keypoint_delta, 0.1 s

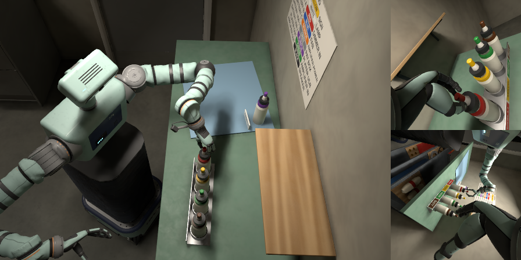R -306 1059 239, 76 53 -37, 44 0 90, 81, tips 13 -10 103, 18 89 104, 3 90 105. L 41 1088 633, 0 100 0, -77 0 64, 22, tips 12 -22 104, 20 -57 105, 5 -57 105. Base. Camera 1306, 0 83 55, 100 0 0

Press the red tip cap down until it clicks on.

R500500500t500500500i500500500m500500500 L501498500502501496496501502t500500500i500500500m500499500 B500500500
